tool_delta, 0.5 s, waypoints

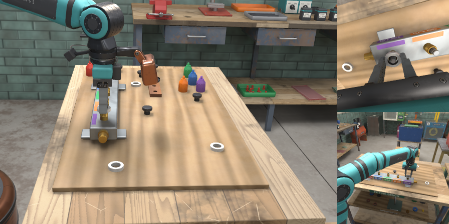R -150 428 1016, 0 100 0, -10 0 99, 34. Camera 525, 2 40 92, 100 -5 0

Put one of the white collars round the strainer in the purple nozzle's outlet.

R500500514500500500494
